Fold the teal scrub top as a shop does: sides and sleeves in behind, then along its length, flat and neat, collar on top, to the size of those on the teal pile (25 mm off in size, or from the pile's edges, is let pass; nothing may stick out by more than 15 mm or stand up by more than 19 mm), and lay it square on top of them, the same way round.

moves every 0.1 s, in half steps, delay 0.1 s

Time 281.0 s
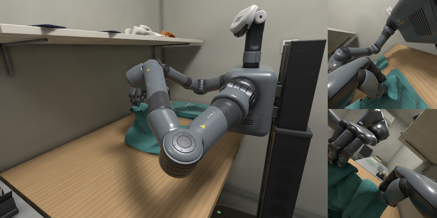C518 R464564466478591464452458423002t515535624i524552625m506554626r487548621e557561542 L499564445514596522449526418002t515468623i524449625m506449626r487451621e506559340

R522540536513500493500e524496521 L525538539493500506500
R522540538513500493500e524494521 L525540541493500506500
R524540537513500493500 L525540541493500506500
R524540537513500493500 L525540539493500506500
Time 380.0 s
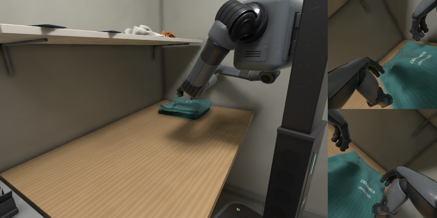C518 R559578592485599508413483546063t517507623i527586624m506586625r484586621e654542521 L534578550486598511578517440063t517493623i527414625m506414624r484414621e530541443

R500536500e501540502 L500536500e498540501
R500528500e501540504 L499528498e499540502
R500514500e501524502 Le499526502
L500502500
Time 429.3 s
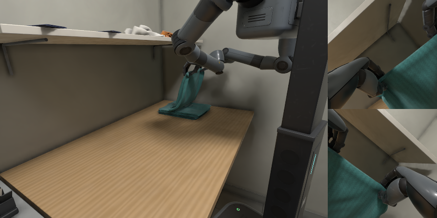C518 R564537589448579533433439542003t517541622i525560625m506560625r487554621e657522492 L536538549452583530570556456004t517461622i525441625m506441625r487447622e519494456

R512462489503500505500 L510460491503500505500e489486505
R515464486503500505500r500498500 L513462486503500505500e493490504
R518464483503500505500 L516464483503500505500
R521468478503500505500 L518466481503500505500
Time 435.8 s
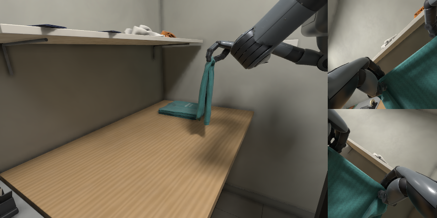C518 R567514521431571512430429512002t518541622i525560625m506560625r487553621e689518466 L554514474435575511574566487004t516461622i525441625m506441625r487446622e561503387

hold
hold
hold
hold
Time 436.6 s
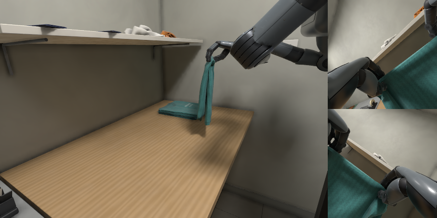C518 R567514521431571512430429512002t518541622i525560625m506560625r487553621e689518466 L554514474435575511574566487004t516461622i525441625m506441625r487446622e561503387

hold
hold
hold
hold
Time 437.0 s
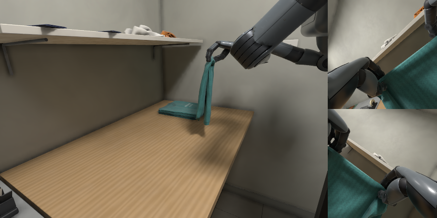C518 R567514521431571512430429512002t518541622i525560625m506560625r487553621e689518466 L554514474435575511574566487004t516461622i525441625m506441625r487446622e561503387

hold
hold
hold
hold
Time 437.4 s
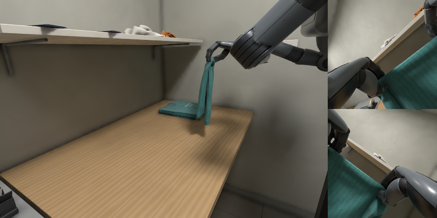C518 R567514521431571512430429512002t518541622i525560625m506560625r487553621e689518466 L554514474435575511574566487004t516461622i525441625m506441625r487446622e561503387

hold
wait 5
Re509494512
Re530480538
Re544466559
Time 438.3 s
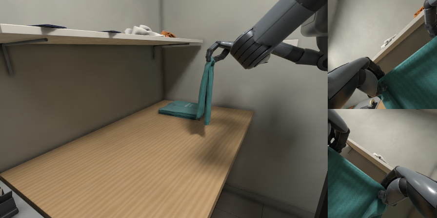C518 R567514521431571512430430512002t518541622i525560625m506560625r487553621e690518467 L554514474435575511574566487004t516461622i525441625m506441625r487446622e561503387

Re541462562
Re535462557
Re528464551
Re522468544
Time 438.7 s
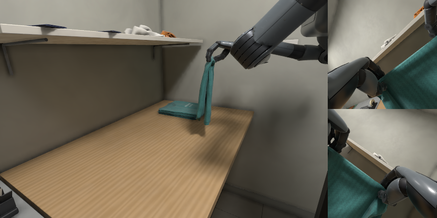C518 R567514522431571513430430512002t518541622i525560625m506560625r487553621e698510479 L554514475435575511574566487004t516461622i525441625m506441625r487446622e561503387

Re516470537
R499500498e512474532
Re509476527
Re506480523
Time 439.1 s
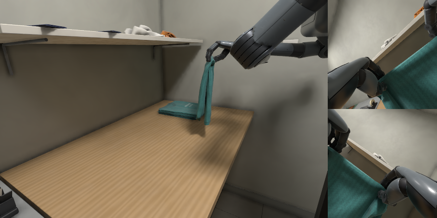C518 R567514521431571513430430512002t518541622i525560625m506560625r487553621e702504488 L554514474435575511574566487004t516461622i525441625m506441625r487446622e561503387

Re506482521
Re503486518
Re502486516
hold
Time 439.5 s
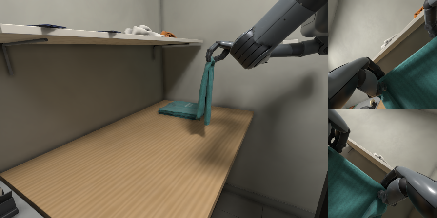C518 R567514521431571513430430512002t518541622i525560625m506560625r487553621e703500492 L554514474435575511574566487004t516461622i525441625m506441625r487446622e561503387

Re501490512
Re502488514
hold
Re500494508
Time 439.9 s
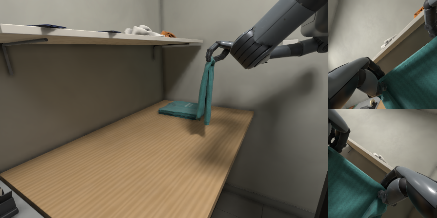C518 R567514521431571513430430512002t518541622i525560625m506560625r487553621e704498495 L554514474435575511574566487004t516461622i525441625m506441625r487446622e561503387

hold
Re500494508
R499498498
hold
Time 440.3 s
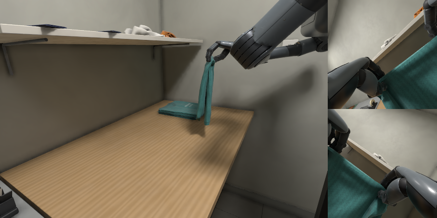C518 R567514522431571513430430512002t518541622i525560625m506560625r487553621e704497496 L554514474435575511574566487004t516461622i525441625m506441625r487446622e561503387

R499498490498502501500e499496504 L503500489501502502500
R496498470498506501500e502486514 L508502469502508508500e499514463
R496500453500508500500e503484512 L510502450503510512500e503524439
R503500441501508502500e507494496 L505502441502508508500e503524431
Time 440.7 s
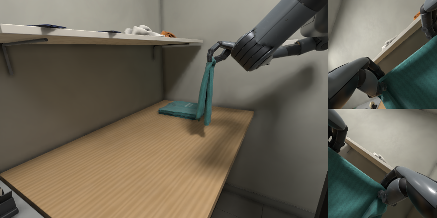C518 R566515518431571515430430515002t518541622i525560625m506560625r487553621e704495498 L555514471433572514571569485004t516461622i525441625m506441625r487446622e561505383

R511500437501508504500e513506478 L499502440502508506500e504520429
R513500439502508506500 L499502442502508506500e506518426
R513500439501508504500 L500504444501508504500e513516422
R513504439501508504500t504533482 L502504444501508504500e522516418
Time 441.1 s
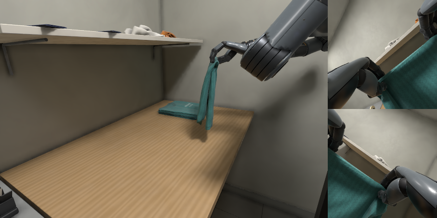C518 R568515505430569519434428519002t518541622i525560625m506560625r487553621e706496494 L555515458431569520567572481004t516461622i525441625m506441625r487446622e562509368

R513504439501508504500 L501504442501508504500e525514415
R517504438501508504500 L503504439502508506500e525508415
R519502439501508504500m500486494 L505506441502508506500e524500419
R520504441501506504500 L508506444502506506500e520490425
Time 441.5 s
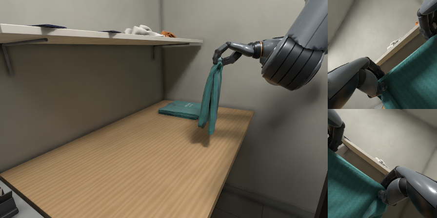C518 R572516492430567525437426522002t518541622i525560625m506560625r487553621e709500485 L556516446430567525563574478004t516461622i525441625m506441625r487446622e567512349

R523506444502506506500t505533481 L511506448503506503500e510482433
R523508446502506506500i498474488 L514508451503506503500e501476442
R528508447501506504500 L518510452502506506500e499474447
R531508446501506504500 L522508451502506506500e501474448
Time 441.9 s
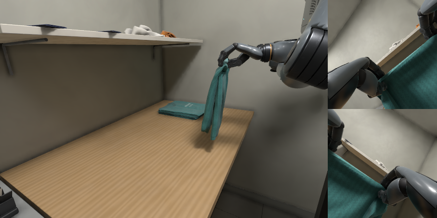C518 R577517479429564529441423524002t518541622i525560625m506560626r487553621e712500475 L558517434429564529560577476004t516461622i525441625m506441625r487446622e569508334

R535508445501506504500 L526508448501506504500e503474450
R539510444502506506500 L530510449501506504500e504472453
R540512446502506506500 L531512451502506506500e505472457
R537514451503506503500 L530514455503506505500
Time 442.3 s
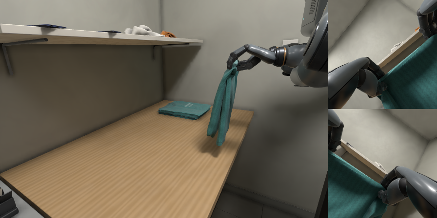C518 R585519467428561533445421526002t518541622i525560625m506560626r487553621e717497471 L564519424428561533556579474003t517461622i525441625m506441625r487446622e570502324

R531516459502504501500 L523514463503504503500
R522516467501502502500 L517516471501502502500
R511520480 L510520481
R500526494499500498500 L498524492498502499500
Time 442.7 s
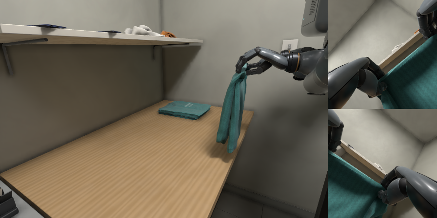C518 R591522459428559536447419527002t518542622i525560625m506560626r487553621e719495469 L569522416428559536553581474003t517461622i525441625m506441625r487446622e572498317

R488530503497500495500 L488532503497502495500
R478538510495500489500 L478538510496500491500
R469542516493500487500 L471542514495498487500
R468542519492500486500 L467542517492500486500e487500512
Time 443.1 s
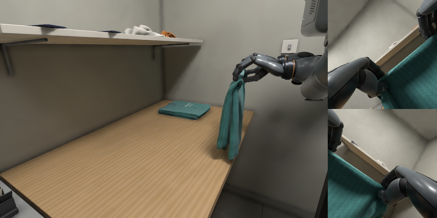C518 R588530460431564535443423529002t518541622i525560625m506560626r487553621e717498467 L566530417431564535557577471004t517461622i525441625m506441625r487446622e572497316

R468538519492500486500 L466538519492500486500e483498513
R466534519492500486500 L464534520492500484500
R464532520494500483500r500498500 L463530518492500484500
R462528520491500482500 L461526518492500484500
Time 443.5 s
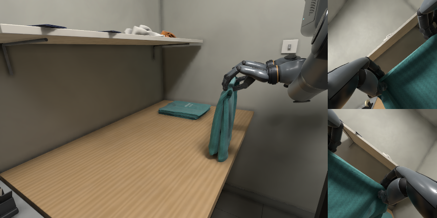C518 R580539464439573531435432533002t518541622i525560625m506560626r487553621e712503462 L558538421439573531565568467004t517461622i525441625m506441625r487446622e569497319

R460526521491500482500 L461526518491500482500
R460524521491500482500r500498499e457530439 L458526519491500482500
R460524521491500482500e452530451 L458524521491500482500
R458524521491500482500t505534481m500486493e447532481 L458524521491500482500
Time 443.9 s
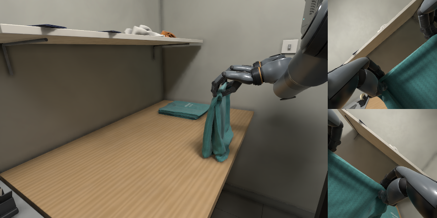C518 R572545468449582525427443537002t517541622i525560625m506559625r487553622e704510451 L550545425449582525574557463004t517461622i525441625m506441625r487446622e566497321

R460526521491500482500e446532516 L460526521492500484500
R462528520492500484500e448532538 L462528520492500484500
R463530518492500484500e448528547 L462528520492500484500t506464480r500503499
R465528517492500484500e448524547 L463528518492500484500
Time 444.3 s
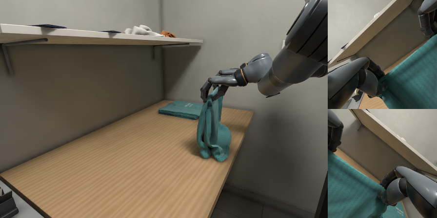C518 R563551473460590520420456541002t517541622i525559625m506559625r487553622e693517452 L541551430461590520580544459004t516461622i525441625m506441625r487446622e562496324

R465528517494500483500e450520538 L463526518494500485500
R465528517494500485500e449518528 L465528515494500485500
R467526515493500487500e452514521 L467526515493500487500
R469526514493500487500e453512518 L469526516493500487500
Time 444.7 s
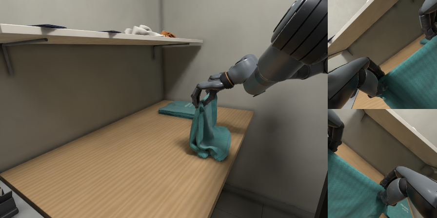C518 R556558476471595515416467543002t517540622i525559625m506559625r487553621e681522461 L534558433471595515584532457004t517461622i525442625m506442625r487447622e559496328

R469526516495500487500e453510518 L469526516495500487500
R471526516495500487500e455506524 L471526514495500487500
R472524513495500489500e459504531 L472524513495500489500
R472524513495500489500e462502535 L472522513496500491500
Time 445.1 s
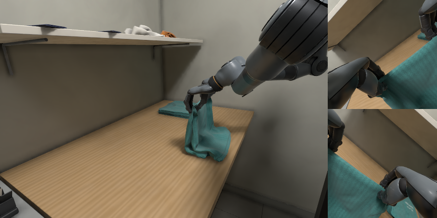C518 R549563480480597510413477544002t517540622i525559625m506559625r487553621e671524465 L528564437480598510587522456004t517462622i524442625m506442625r487447622e556496333

R480518511496500491500e469500531 L478518510496500493500
R491508506497500497500e486498518
hold
L504498499m500513494
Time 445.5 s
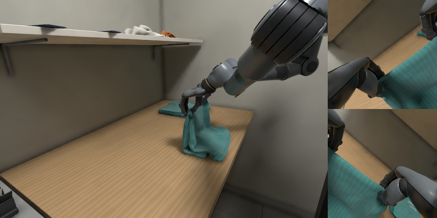C518 R546567482485599508412483545002t517540622i525559625m506559625r487552621e665524471 L524567438484598508588518455004t517462622i524442625m506442625r487447622e554496337

hold
hold
R498500501
L498502501
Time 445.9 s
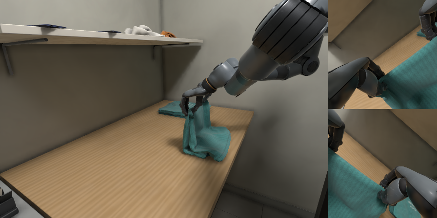C518 R546567481484598508412483545002t517540622i525559625m506559625r487552621e665524471 L524567438484598508588518456004t517462623i524442625m506442625r487447622e554496337

hold
hold
hold
hold
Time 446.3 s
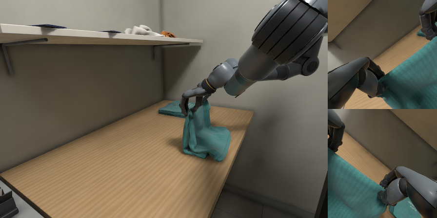C518 R546567481484598508412483545002t517540622i525559625m506559625r487552621e665524471 L524567438484598508588518456004t517462623i524442625m506442625r487447622e554496337

L501500502
hold
hold
hold
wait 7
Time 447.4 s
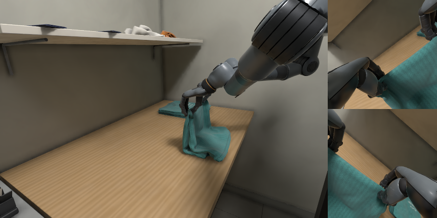C518 R546567481484598508412483545002t517540622i525559625m506559625r487552621e665524471 L524567439484598508588518456004t517462623i524442625m506442625r487447622e554496337

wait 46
R500498500e498510501 L500498500e493500498
Re499516502 Le491504496
Re499520502 Le493508496
Re499520502 Le495512495
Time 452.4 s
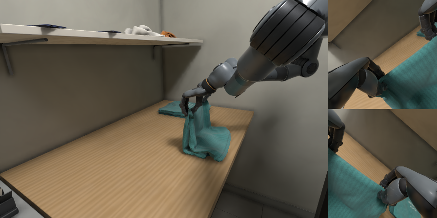C518 R546567481484598508412483545002t517540622i525559625m506559625r487552621e665525471 L524567438484598508588518456004t517462623i524442625m506442625r487447622e553497337

Re499524502 L500498500e495514495
Re497528503 Le494516493
Re497532503 Le492518494
Re495534503 Le492520494
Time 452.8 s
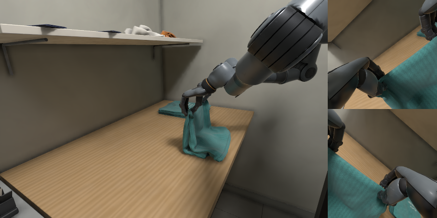C518 R546567481484598508412483545002t517540622i525559625m506559625r487552621e665531472 L524567438484598508588518456004t517462623i524442625m506442625r487447622e552500336

R501498502e495536503 L500498500499500498500e492522494
Re493538504 Le492524494
Re491540504 Le493526496
Re491540504 Le491526496
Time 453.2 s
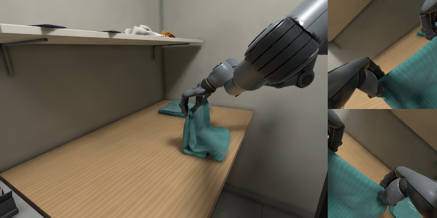C518 R546566482484598508412482545002t517540622i525559625m506559625r487552621e664538472 L524567438485599508588517455004t517462623i524442625m506442625r487447622e550505334

Re488540503 Le491524496
Re488540503 Le491524496
Re486540504 L501500502e491526498
Re485540504 Le491526498
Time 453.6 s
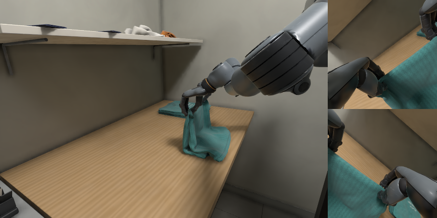C518 R546566481484598508412482545002t517540622i525559625m506559625r487552621e662547473 L524567438485598508588517455004t517462623i524442625m506442625r487447622e549510333

Re485540504 Le493526498
Re484540502 L500498500e493524498
Re482540503 Le491524498
Re480540503 Le491524498
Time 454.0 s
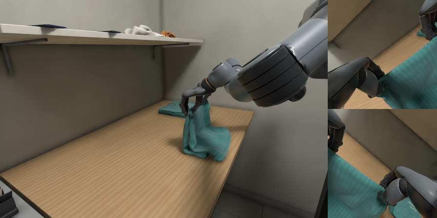C518 R546566481484598508412482545002t517540622i525559625m506559625r487552621e659556474 L524566438485598508588517456004t517462623i524442625m506442625r487447622e547516333

Re480540503 L500500500e492524500
Re478540504 Le492524500
R500500500e478540504 Le492526500
Re476540504 L500500500e492526500
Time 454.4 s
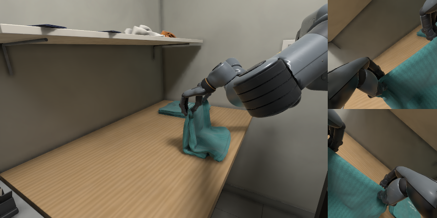C518 R546566481484598508412482545002t517540622i525559625m506559625r487552621e655565474 L524567438485599508588517456004t517462623i524442625m506442625r487447622e545521332

R502500499e474538505 Le492524502
Re478532504 Le492520502
Re482526503 L500500500e494516502
R500500500e484520502 Le496512501
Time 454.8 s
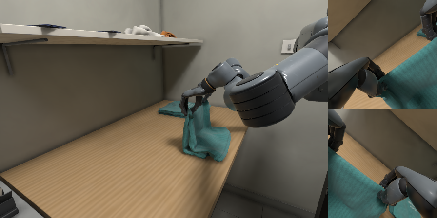C518 R546566481484598508412482545002t517540622i525559625m506559625r487552621e650573475 L524567438485598508588517455004t517462623i524442625m506442625r487447622e544526332

R500502500e488516501 L500502500
Re490512501
hold
hold
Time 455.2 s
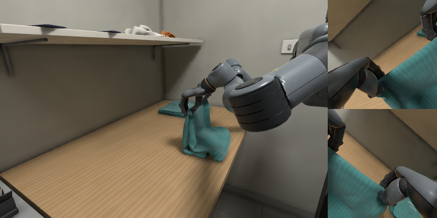C518 R546567481484598508412482545002t517540622i525559625m506559625r487552621e647576476 L524567438485599508588517455004t517462623i524442625m506442625r487447622e543529332

hold
hold
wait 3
R495508503499500496500e492500508 L495506503499500498500
R487514507496500493500e485496521 L489512507497502495500
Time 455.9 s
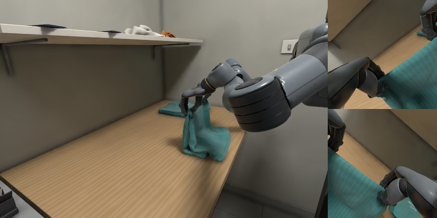C518 R546567481484598508412483545002t517540622i525559625m506559625r487552621e647577476 L524567438485599508588517455004t517462623i524442625m506442625r487447622e543529332

R482518509496500491500e483492529 L482516509496502493500
R480518511496500491500e481490522 L478518510496500491500
R478522512494500491500e478492510 L476522510495498489500i498524489
R474524513493500489500 L476524512495500489500
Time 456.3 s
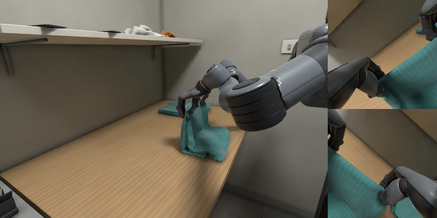C518 R543570483490599505411489545002t517540622i525559625m506559625r487552621e643575480 L521570440490599505588512454004t517462623i524442625m506442625r487447622e542529335

R472526513495500487500 L474526513495500487500
R471528516495500487500 L471528514493500487500m500513494
R471532514493500487500e474486519 L469530514493500487500
R469532516493500487500e473480532 L469532516495500487500
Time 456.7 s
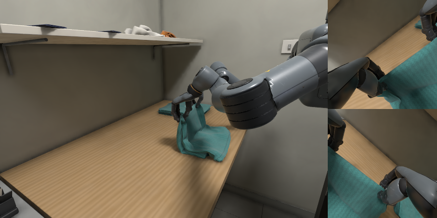C518 R537576486500600500411499545002t517540622i525559625m506559625r487552621e637573481 L515576443499600500589501454004t517462623i524443625m506442624r487447622e540530339

R470532518495500487500e471480524 L469532516495500487500t506462479
R467534517493500487500e468484511 L467534517493500487500
R467536515493500487500 L467534517493500487500r500502499
R467536517495500487500 L467534515495500487500
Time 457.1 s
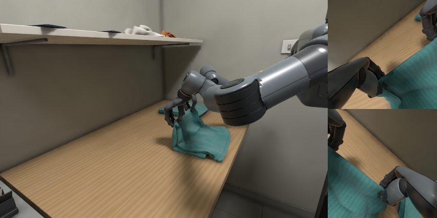C518 R531583489510599495411511545002t517540622i525558625m506558625r487552621e630569486 L509583446509599495589490455004t516463623i524443625m506443624r487447622e539531346

R467534517495500489500 L467534515495500489500i498524489
R467534515493500489500 L469534516495500489500
R469534514493500489500e468474512 L471534516495500489500
R471534516495500489500e471470522 L469534514495500489500m500513494r500502499
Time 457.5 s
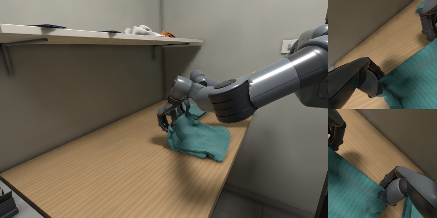C518 R524591493519598490413522545002t517540623i525558625m506558625r487552621e622565486 L502591450519598490587479455003t516463623i524443625m506443624r487448622e538533354

R472534518496500491500e469472516 L471534514496500491500
R473532515496500491500 L472530513496500491500t506461479
R474528513496500493500 L474528513496500493500
R476526510496500493500m500487494 L476528510496500493500
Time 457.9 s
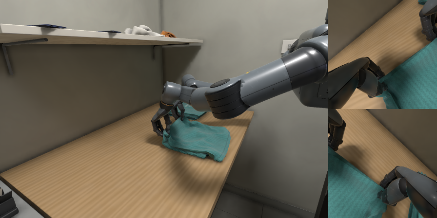C518 R518598496527595486415530544002t517539623i524558625m506558625r487552621e615559489 L496598453527595486585470456003t516463623i524444625m506443624r487448621e538534364

R479524507496500493500e472472503 L478524510496500493500r500502500
R482522509497500495500e476472510 L482522509497500495500
R484520510497500497500e481476505 L486518508497500497500
R487516507 L487514507
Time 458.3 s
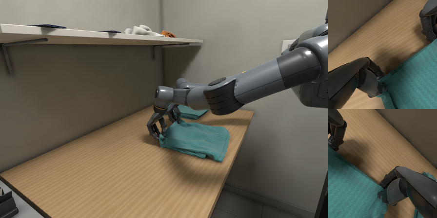C518 R513603498532593483417536543002t517539623i524558625m506558625r487552621e608553489 L491603455532593483583464457003t516463623i524444625m506444624r487448622e539534373

R492508502499500498500 L493508504499500498500
hold
hold
hold
